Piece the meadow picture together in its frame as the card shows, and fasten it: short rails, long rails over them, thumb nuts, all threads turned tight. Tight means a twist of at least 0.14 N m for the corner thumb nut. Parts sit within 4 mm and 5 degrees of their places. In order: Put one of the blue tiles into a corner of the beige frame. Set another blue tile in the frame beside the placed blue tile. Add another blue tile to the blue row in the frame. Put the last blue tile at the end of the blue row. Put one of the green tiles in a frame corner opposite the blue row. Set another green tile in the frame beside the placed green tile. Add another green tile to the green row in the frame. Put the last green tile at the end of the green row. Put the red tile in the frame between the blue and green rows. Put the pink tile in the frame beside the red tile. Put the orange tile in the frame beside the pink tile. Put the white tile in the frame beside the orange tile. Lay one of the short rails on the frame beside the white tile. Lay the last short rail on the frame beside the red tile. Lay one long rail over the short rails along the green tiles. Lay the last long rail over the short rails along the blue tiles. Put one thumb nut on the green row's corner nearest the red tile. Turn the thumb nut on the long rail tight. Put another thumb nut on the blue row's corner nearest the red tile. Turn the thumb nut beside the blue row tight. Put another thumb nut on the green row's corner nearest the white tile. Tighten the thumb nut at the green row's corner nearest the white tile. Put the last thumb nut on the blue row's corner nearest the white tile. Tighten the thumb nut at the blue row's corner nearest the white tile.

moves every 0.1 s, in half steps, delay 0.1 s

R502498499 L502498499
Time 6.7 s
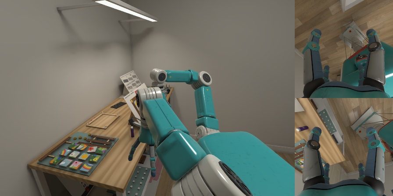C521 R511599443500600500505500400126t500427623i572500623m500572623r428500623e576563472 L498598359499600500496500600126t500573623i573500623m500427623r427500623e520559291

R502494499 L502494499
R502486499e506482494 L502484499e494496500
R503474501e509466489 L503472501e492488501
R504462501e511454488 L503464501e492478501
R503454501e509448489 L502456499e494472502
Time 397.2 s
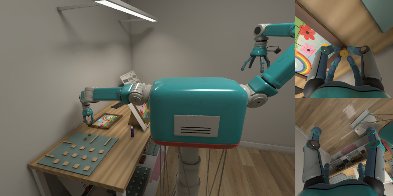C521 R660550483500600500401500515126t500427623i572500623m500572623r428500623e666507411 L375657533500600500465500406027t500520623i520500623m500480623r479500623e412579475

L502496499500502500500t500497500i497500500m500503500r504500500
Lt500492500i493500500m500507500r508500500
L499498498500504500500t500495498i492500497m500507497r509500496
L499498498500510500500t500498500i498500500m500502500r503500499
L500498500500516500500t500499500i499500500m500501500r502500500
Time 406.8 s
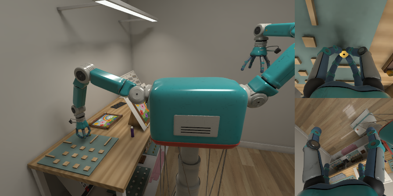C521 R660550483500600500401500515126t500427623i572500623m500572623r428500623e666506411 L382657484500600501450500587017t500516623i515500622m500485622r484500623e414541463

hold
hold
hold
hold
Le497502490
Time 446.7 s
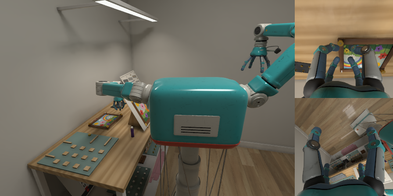C521 R660550484500600500401500515126t500427623i572500623m500572623r428500623e666506411 L432641567500600500545500411034t500524623i524500623m500476623r476500623e422574496

L460472438500434500500
L459486433500428500500
L456492430500422500500
L457496432500420500500
L457498432500416500500
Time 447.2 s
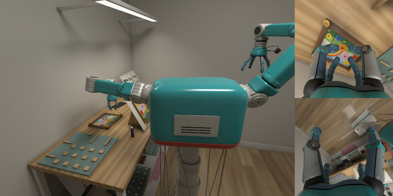C521 R660550483500600500401500515126t500427623i572500623m500572623r428500623e666506411 L421635550500600500589500455034t500524623i524500623m500476623r476500623e413563480

L457498432500412500500
L457496432500410500500
L457496432500410500500
L457498432500410500500
L459498433500412500500
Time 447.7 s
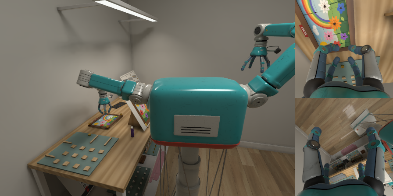C521 R660550483500600500401500515126t500427623i572500623m500572623r428500623e666506411 L410635532500600500594500535034t500524623i524500623m500476623r476500623e411550466

L454498431500412500500
L456498433500416500500
L457498432500420500500
L457500432498424501500e509472472
L459508433498430501500
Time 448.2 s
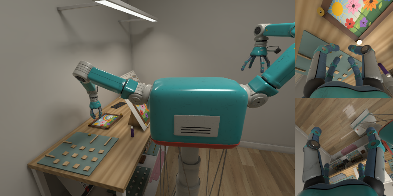C521 R660550483500600500401500515126t500427623i572500623m500572623r428500623e666506411 L398635514500600500541500591034t500524623i524500623m500476623r476500623e414539457

L460518438500436500500
L463532442500446500500
L471544454501454502500
L482550471500466500500
L490546485500480500500
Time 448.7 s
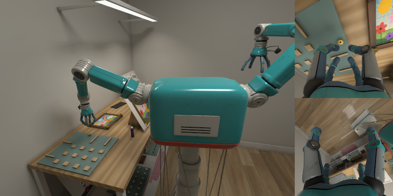C521 R660550483500600500401500515126t500427623i572500623m500572623r428500623e666506411 L388642498500600500486500599034t500524623i524500623m500476623r476500623e414537454

L497538493500492500500
L499528496
L500514500
hold
hold
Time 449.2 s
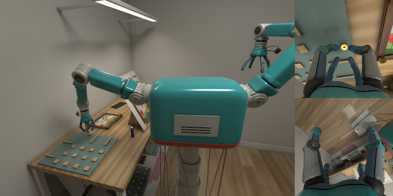C521 R660550483500600500401500515126t500427623i572500623m500572623r428500623e666506411 L386652496500600500476500597034t500524623i524500623m500476623r476500623e412542457

hold
hold
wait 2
L500510500500510500500
L500522500500518500500
L500530500500518500500
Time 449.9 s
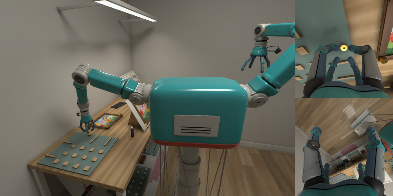C521 R660550483500600500401500515126t500427623i572500623m500572623r428500623e666506411 L387654496500600500481500598034t500524623i524500623m500476623r476500623e412543457

L500530500500512500500
L502524499500506500500
L502518499
hold
hold
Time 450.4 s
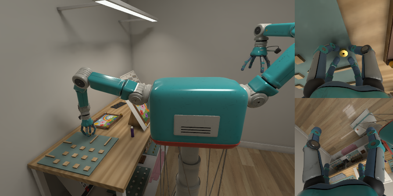C521 R660550483500600500401500515126t500427623i572500623m500572623r428500623e666506411 L387660496500600500489500599034t500524623i524500623m500476623r476500623e410548460

L499498498
hold
Lt500496500i496500500m500504500r504500500
Lt500495500i491500500m500510500r509500500
Lt500495500i496500500m500505500r504500500
Lt500495500i495500500m500505500r505500500
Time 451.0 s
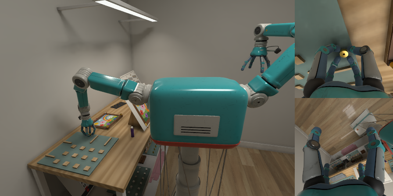C521 R660550483500600500401500515126t500427623i572500623m500572623r428500623e666506411 L387660496500600500489500599026t500520623i519500623m500481623r481500623e410548460

Lt500495500i496500500m500504500r504500500
Lt500498499i496500499m500504499r504500499
Lt500495497i491500496m500510496r509500496
Lt500494497i490500495m500510495r510500495
L500498500i491500496m500509496r509500496
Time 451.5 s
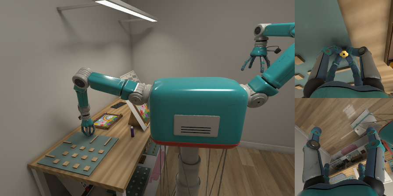C521 R660550483500600500401500515126t500427623i572500623m500572623r428500623e666506411 L387660496500600500489500599017t500516622i515500622m500485623r485500623e410548460

hold
hold
L500474500m500509496r509500496
L500448500i491500496
L500420500r510500496
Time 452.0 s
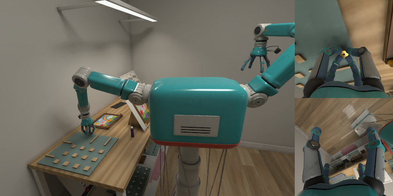C521 R660550483500600500401500515126t500427623i572500623m500572623r428500623e666506411 L386657496500600500489500599016t500515622i515500622m500486623r485500622e411547459

L502402499t500494497m500510495
L502406499r510500495
L500422500i490500495
L500456500t500493497i489500495m500511495r511500495
hold
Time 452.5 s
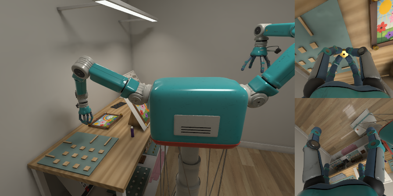C521 R660550483500600500401500515126t500427623i572500623m500572623r428500623e666506411 L387635496500600501489499599016t500515622i515500622m500486622r485500622e416533452

L500498500r511501495
Lm500512494r512501494
Li489501494r512501494 B501500500
B509500496
B523500490
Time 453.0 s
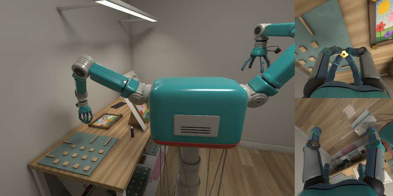C521 R660549484500600501401500515126t500427623i572500623m500572623r428500623e666506412 L387635496500600501489500599016t500515622i514500622m500486623r485500623e417532452

B537499481
B547498472
L503498510 B550498469
R500498497 B546498469
B537497475
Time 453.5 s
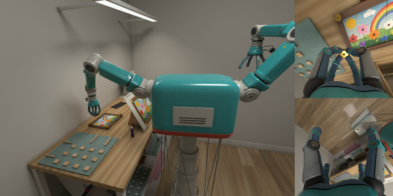C521 R667550501500600500402500520126t500427623i572500623m500572623r428500623e668506427 L394635528500600500494500600016t500515622i514500622m500486623r485500623e421532477

B522496486
L500496492
hold
Li489501495r512501494
hold
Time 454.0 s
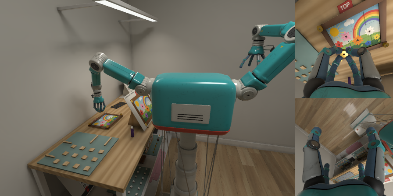C521 R669549502500600501403500524126t500427623i572500623m500572623r428500623e668506431 L398635541500600500498500600016t500515622i514500622m500486623r485500623e424532494

Li489501495r512501493
Li489501494r512501493
Li489501495r512501494
Li489501494r512501494
Li489501494r512501494
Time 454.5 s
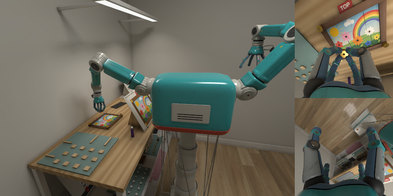C521 R669550503500600501403500524126t500427623i572500623m500572623r428500623e668506431 L398635541500600500498500600016t500515622i514500622m500486622r486500622e424532494

Li489501494r512501494
L500498503i489501495r512501494 B500500500
L499498504t500493496i489502495r512502494
L498498510i489502495r512502494
L498498516i489502494r512502494
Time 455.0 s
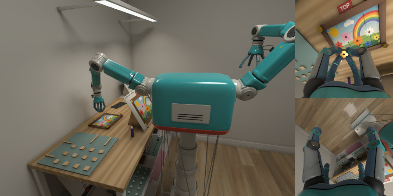C521 R669550504500600500403500524126t500427623i572500623m500572623r428500623e668506432 L398635542500600500498500600016t500515622i515500622m500486622r486500622e424532494

L498498518500498500500i489502494r512502494
R500498497 L498498518500494500500t500493497i489502495r512502495
L498498521500484500500i489502495r512502494
L498498524500470500500i489502495r512502494
L498498527500456500500i489502495r512502494
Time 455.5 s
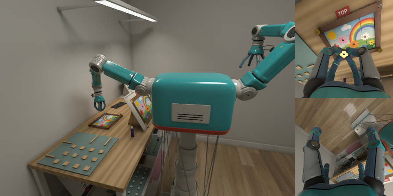C521 R670550503500600501403500524126t500427623i572500623m500572623r428500623e668507431 L398635547500600500489500599016t500515622i514500622m500486622r485500622e423535496

L497498531500446500500i489502495r512502494
L497498534501440501500i489502494r512502494
L497498534500434503500i489502494r512502494
L495496535499428501500i489502494r512502494
L497498537500424500500i489502495r512502494
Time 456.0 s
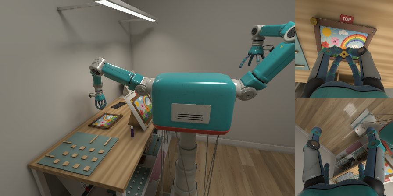C521 R670550503500600501403500524126t500427623i572500623m500572623r428500623e668507431 L397635556500600500439500579016t500515622i514500622m500486622r485500622e421540500

L497498537501420501500i489502495r512502494
L497498537501416501500i489502495r512502494
L497498537500412500500i489502495r512502494
L497500537500412500500i489502494r512502494
L495500538501410501500i489502494r512502494
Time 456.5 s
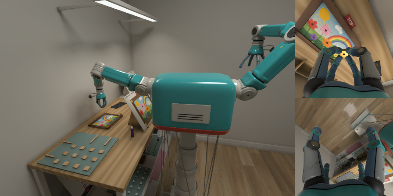C521 R670550503500600500403500524126t500427623i572500623m500572623r428500623e669507431 L396635566500600500401500514016t500515622i515500622m500486622r485500622e419548505

L497502537501410501500i489502494r512502494
L497504534500412500500i489502495r512502494
L495508535500412500500i489502495r512502494
L495512535499416501500i489502495r512502494
L498514533499418501500i489502494r512502494
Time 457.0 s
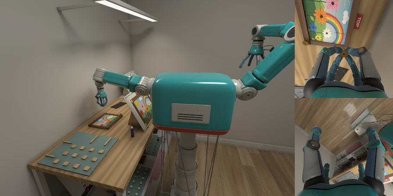C521 R670550504500600501403500524126t500427623i572500623m500572623r428500623e669507431 L395637576500600500423500436016t500515622i515500622m500486622r485500622e419558511

L497518528501422501500i489502494r512502494
L497522525501426501500i489502494r512502494
L497526520501432501500i489502495r512502494e509526530
L498526516500440500500i489502495r512502494
L500524511500446500500i489502495r512502494
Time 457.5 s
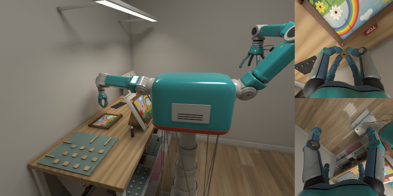C521 R669550504500600500403500524126t500427623i572500623m500572623r428500623e668506431 L394643583500600500480500402016t500515622i514500622m500486622r485500622e421567519

L500524506500454500500i489502495r512502494
L500522503501466501500i489502495r512502494
L499520501501482501500i489503495r512503494
L500516500i489503495r512503494
L500514500i489503495r512503494
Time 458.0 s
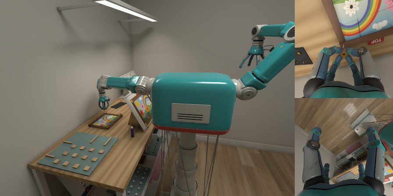C521 R670550504500600500403500524126t500427623i572500623m500572623r428500623e669506431 L394650585500600500511500401016t500515622i515500622m500486622r485500622e423571522

L499512499500500500500i489503494r512503494
L499510499i489503494r512503494
Li489503494r512503494
L501500499i489503495r512503494
Li489503495r512503494
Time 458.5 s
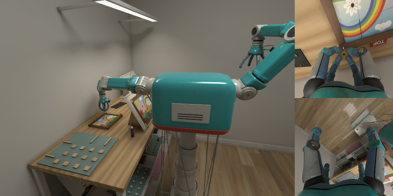C521 R670550504500600500403500524126t500427623i572500623m500572623r428500623e669506431 L394653585500600500512500401016t500515622i514500622m500486622r485500622e423574523

Li489503495r512503494
Li489503495r512503494
Li489503495r512503494
Li489503495r512503494
L499498499i489503494m500511494r512503493
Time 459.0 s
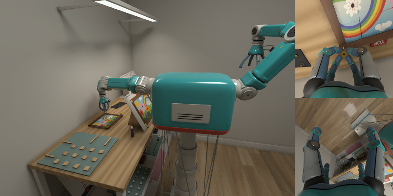C521 R670550503500600500403500524126t500427623i572500623m500572623r428500623e669506431 L394653585500600500511500401016t500515622i515500622m500486622r485500622e423574523

Li489503494r512503493
R500498500 Li489503494r512503494
L500498497i489503494r512503494
Lt500492496i489503495m500511495r512503494
L499496499i489503495r512503494
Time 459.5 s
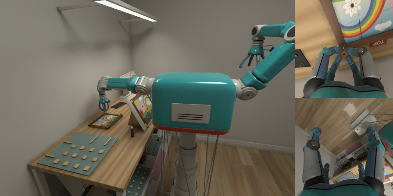C521 R670550504500600500403500524126t500427623i572500623m500572623r428500623e669506431 L394653585500600500511500401015t500515622i514500622m500486622r486500622e423574523

Li489503495r512503494
Li488503494r512503494
L500502503i488503494r512503494
L500504503i488503494r512503494
L499506501i488503494r512503494
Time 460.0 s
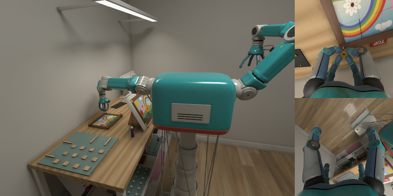C521 R670550504500600500403500524126t500427623i572500623m500572623r428500623e668506431 L394653585500600500511500401016t500515622i515500622m500486622r486500622e424574523

L499508499i488503494r512503494
L500508500i488503494r512503494
L500508500i488503494r512503494
L501512499i489503494r512503494
L500514497t500493497i489503495r512503495
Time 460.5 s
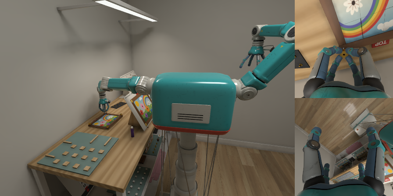C521 R670550503500600501403500524126t500427623i572500623m500572623r428500623e668506431 L394655585500600501511501401015t500515622i514500622m500486622r485500622e424576524

L501516499499500499500t500494497i489503495r512503494
L501518499i489503495r512503494
L501516499499504499500i490503496r513503494
L501514499497512500500t500493497i490503496r513503494
L501514499497530500500i490503496r513503494
